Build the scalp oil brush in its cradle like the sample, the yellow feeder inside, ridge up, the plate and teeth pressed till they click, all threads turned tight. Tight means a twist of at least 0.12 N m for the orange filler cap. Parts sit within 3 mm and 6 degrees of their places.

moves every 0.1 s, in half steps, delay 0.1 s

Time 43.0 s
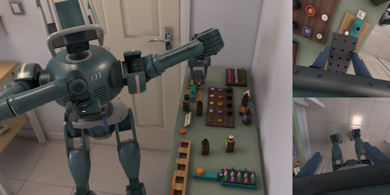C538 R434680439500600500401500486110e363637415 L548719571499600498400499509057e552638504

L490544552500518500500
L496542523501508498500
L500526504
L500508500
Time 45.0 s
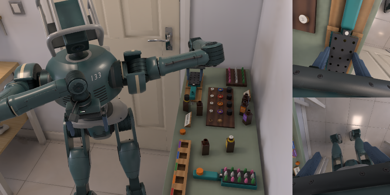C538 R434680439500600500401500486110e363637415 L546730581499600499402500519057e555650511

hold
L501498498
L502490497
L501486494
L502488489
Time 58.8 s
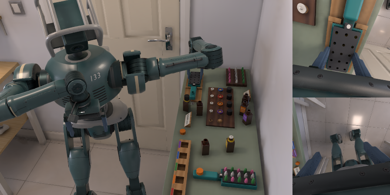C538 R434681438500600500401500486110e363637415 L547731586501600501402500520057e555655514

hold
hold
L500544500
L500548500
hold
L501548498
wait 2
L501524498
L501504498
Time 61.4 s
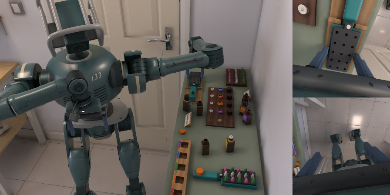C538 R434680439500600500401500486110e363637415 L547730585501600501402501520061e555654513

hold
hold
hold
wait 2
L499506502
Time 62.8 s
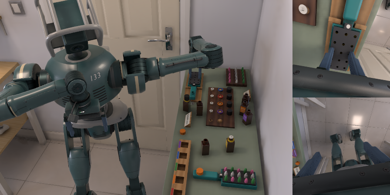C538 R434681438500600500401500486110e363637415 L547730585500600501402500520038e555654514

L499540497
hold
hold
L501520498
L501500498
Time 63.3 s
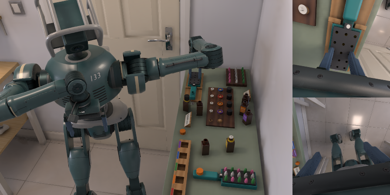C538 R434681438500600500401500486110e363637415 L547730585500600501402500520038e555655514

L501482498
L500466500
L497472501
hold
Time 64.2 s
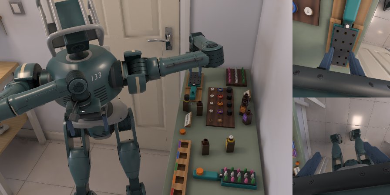C538 R434680439500600500401500486110e363637415 L548724585499600500402499517038e555652512

L557478443498442499481
L567482438498434499500
L567484438500432500500
L567482435500432500500
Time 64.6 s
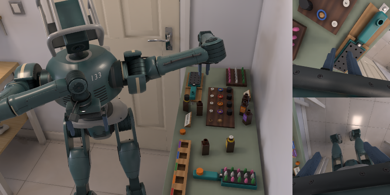C538 R434680439500600500401500486110e363637415 L561718572500600500404500472020e553639500

L565482434499432497500
L566484437499432497500
L567484435498432499500
L566484437498434499500
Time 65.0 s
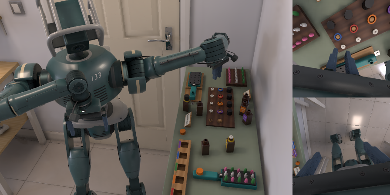C538 R434680439500600500401500486110e363637415 L573715559500600500425500434019e551635492

L561484441498436499500
L549486450498446499500
L534492467498462499500
L517496482498480499500
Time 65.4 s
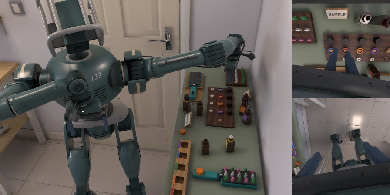C538 R434680439500600500401500486110e363637415 L586711547500600500462500407019e549635485

hold
hold
hold
hold
hold
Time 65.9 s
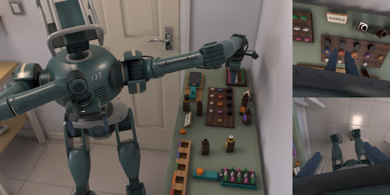C538 R434680439500600500401500486110e363637415 L588711544500600500471500404019e549635484

hold
L501502503
hold
L500500500
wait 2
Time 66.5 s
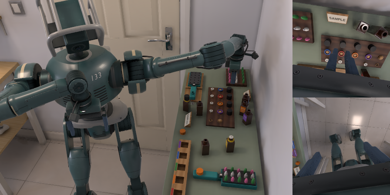C538 R434680439500600500401500486110e363637415 L588711545500600500471500404019e549636484

B498504503
B496512509
B494520514
B492526518
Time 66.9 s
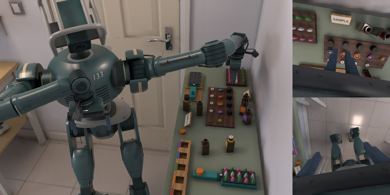C538 R438680440500600500401500485110e366637416 L590711549501600500472500404019e551636487

B490529521
B490531522
B491529521
B492524517
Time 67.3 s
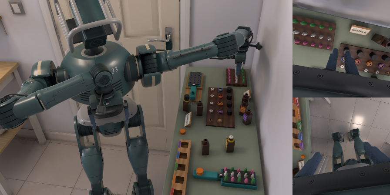C538 R455680448500600500402500478110e384637418 L600711566500600500478500402019e564636500

L498498499 B494518513
B496511508
hold
hold
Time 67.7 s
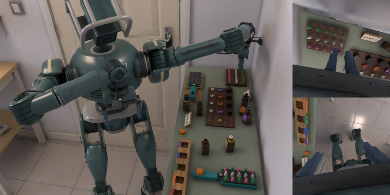C538 R464680452500600500403500475110e396637421 L605711575500600500482500402019e572636510

hold
hold
hold
L505508499
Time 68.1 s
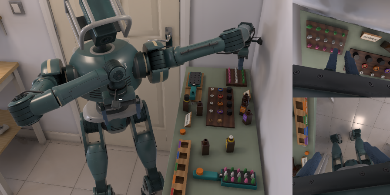C538 R463680452500600500403500475110e395637421 L604711575500600500482500402019e572636510

L511518497
L516544496
L519564495
L515562498
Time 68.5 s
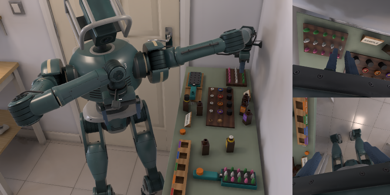C538 R463680452500600500403500475110e395637421 L607718574500600500481500402019e573637511

L508544498
L503522499
hold
L500500500
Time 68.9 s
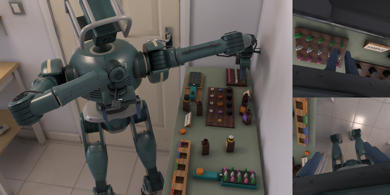C538 R463680452500600500403500475110e395637421 L609726574500600500481500402019e574641514

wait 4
L499498497
hold
hold
hold
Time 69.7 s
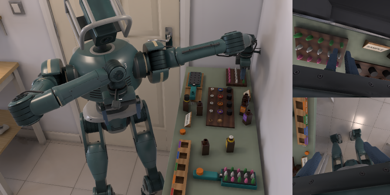C538 R463680452500600500403500475110e395637421 L608726573500600500481500402019e574641514

L505496499
L510494499
L514508499
L514526499
L509534501
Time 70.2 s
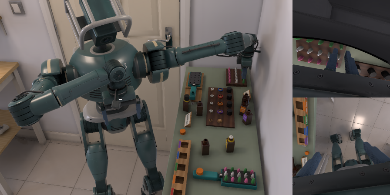C538 R463680452500600500403500475110e395637421 L610726573500600500481500402019e574641514

L503532499
L500526500
L500520500
L500512500
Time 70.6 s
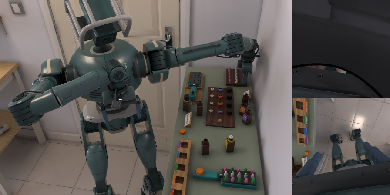C538 R463680452500600500403500475110e395637421 L611733573500600500482500402019e575644517

hold
hold
L500498500500500500487
hold
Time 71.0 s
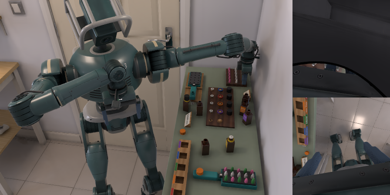C538 R463680452500600500403500475110e395637421 L611734573500600500481500402019e575644517

L500500500
hold
L500498500
L500490500
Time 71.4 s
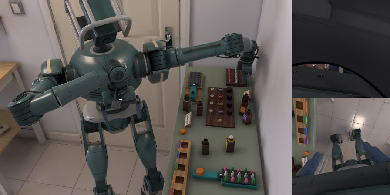C538 R463680452500600500403500475110e395637421 L611734573500600500481500402010e575644517

L500482500
L500472500
L497464501
L483450506
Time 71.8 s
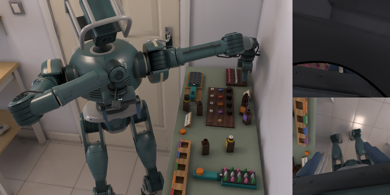C538 R463680452500600500403500475110e395637421 L611729573500600500481500402010e575643516

L467442513
L442460524500502500500
L421486532
L411498536
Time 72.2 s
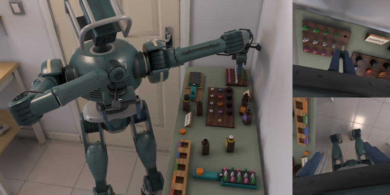C538 R463680452500600500403500475110e395637421 L602720577501600500481500402010e574639513

L411500536501500503500
L410500537
L410500537
L409502536500502500500
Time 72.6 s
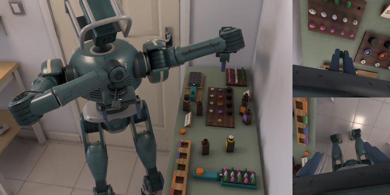C538 R463680452500600500403500475110e395637421 L582719585500600500481500402010e573638515

L409500536
L411500536
L418502533
L436506525
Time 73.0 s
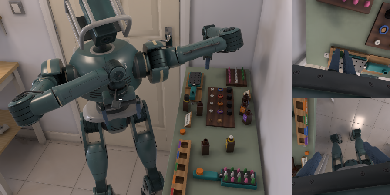C538 R463680452500600500403500475110e395637421 L561720594501600500480500402010e575642524

L458506517
L479504508
hold
hold
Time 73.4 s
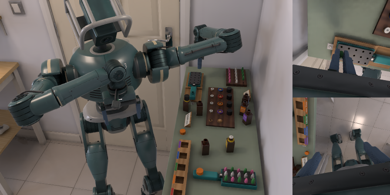C538 R463680452500600500403500475110e395637421 L555721596500600500480500402010e575645527

hold
L503514499502500501500
L504526498
L504528498
L500524500
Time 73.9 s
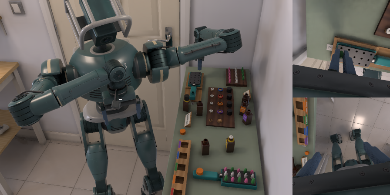C538 R463680452500600500403500475110e395637421 L555723596500600500480500402010e575645527

L498518499
L500514500
L500510500
L500508500
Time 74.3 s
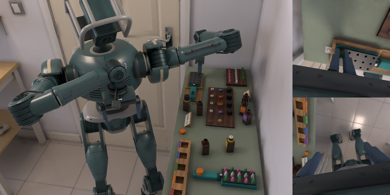C538 R463680452500600500403500475110e395637421 L555728596500600500480500402010e575646528

L500506500
hold
hold
hold
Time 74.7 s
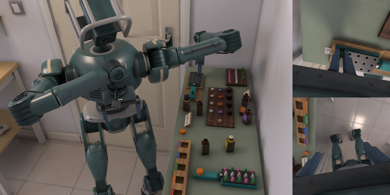C538 R463680452500600500403500475110e395637421 L555729596500600501480501402010e575646529

L500508500
L500516500
L500522500
L500530500
hold
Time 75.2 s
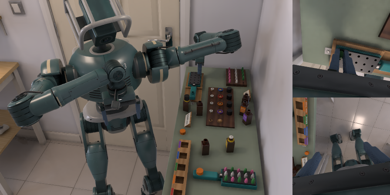C538 R463681452500600500403500475110e395637421 L555729596500600501480501402010e576646529

hold
hold
L500514500
L501502498497500501510
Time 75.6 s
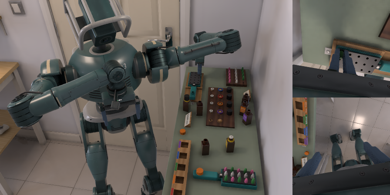C538 R463681452500600500403500475110e395637421 L555729596500600501480501402010e576646529

L500500500497500501505
hold
hold
hold
hold
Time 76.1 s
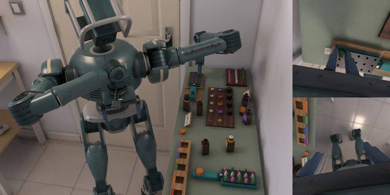C538 R463680452500600500403500475110e395637421 L555729596500600500480500402020e576646529

hold
hold
hold
L500496500
L500490500
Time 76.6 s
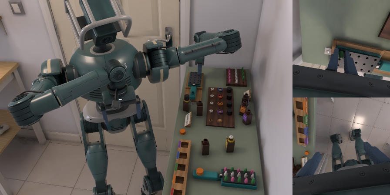C538 R463680452500600500403500475110e395637421 L555729596500600500480500402015e576646529

L500476500
L505462496
L528466484
L556476473
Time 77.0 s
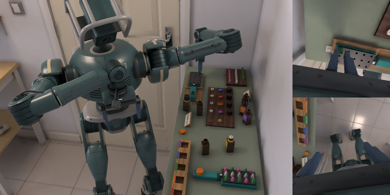C538 R463680452500600500403500475110e395637421 L556723595500600500480500402015e575645527

L575490463500498500500
L587498459500498500504
L588502457
L591504456
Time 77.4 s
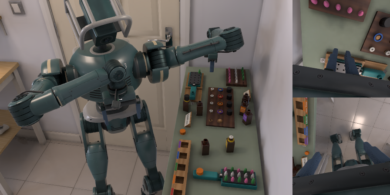C538 R463680452500600500403500475110e395637421 L573721587500600500481500402019e574639518

L588504457
L582504460
L558514469
L534524483499498497500
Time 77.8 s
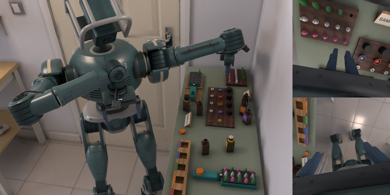C538 R463680452500600500403500475110e395637421 L591722578499600500480500402019e573637512

L515518495
hold
hold
L498500499
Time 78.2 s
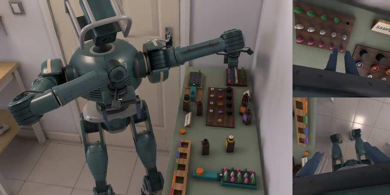C538 R463680452500600500403500475110e395637421 L594725577500600500481500402019e573638512

L498504499
L498512499
L497522501
L500528500
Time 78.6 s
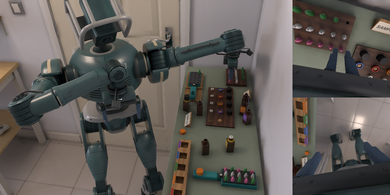C538 R463680452500600500403500475110e395637421 L594727576500600500481500402019e573638512

L501530498
L500526500
L500520500
L500510500
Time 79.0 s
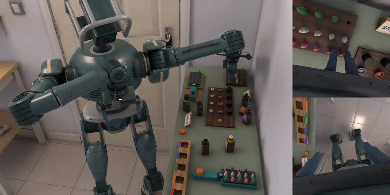C538 R463680452500600500403500475110e395637421 L593733576500600500481500402019e574640515

L500504500
hold
L500500500500500500487
hold
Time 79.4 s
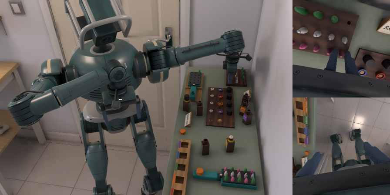C538 R463680452500600500403500475110e395637421 L594734576500600500481500402018e574640515

hold
hold
L500498500
L500490500
L500482500
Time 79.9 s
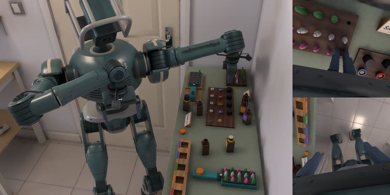C538 R463680452500600500403500475110e395637421 L593734576500600500481500402010e574640515

L500472500
L496462502
L481450505
L462442512499502502500e490474489
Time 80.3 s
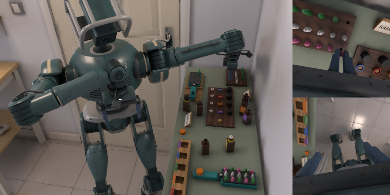C538 R463680452500600500403500475110e395637421 L593728576500600500481500402010e573638513

L436460522
L415486529
L407498531
L404500532
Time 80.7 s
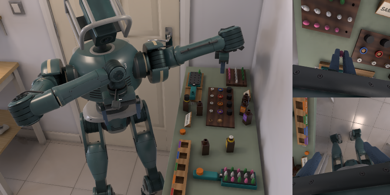C538 R463680452500600500403500475110e395637421 L580720581500600500481500402010e572635513

L406502533
L410502530502502501500
L428504523
L454506515
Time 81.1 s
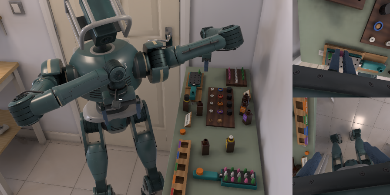C538 R463680452500600500403500475110e395637421 L560720588500600500480500402010e573637519

L476504509
L493502503
hold
hold
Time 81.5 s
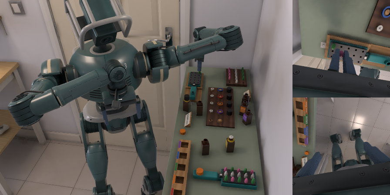C538 R463680452500600500403500475110e395637421 L554720590500600500480500402010e574639522

L500514500
L500526500
L500528500
L500522500
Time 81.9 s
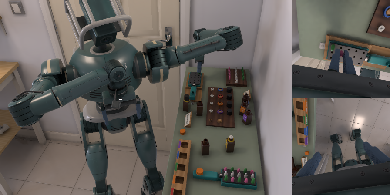C538 R463680452500600500403500475110e395637421 L554723590500600500480500402010e574640523

L500518500
L502514501
L502512501
L500508500
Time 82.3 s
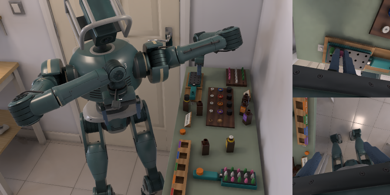C538 R463680452500600500403500475110e395637421 L554728590500600500480500402010e575641525

L500504500
L500502500
hold
hold
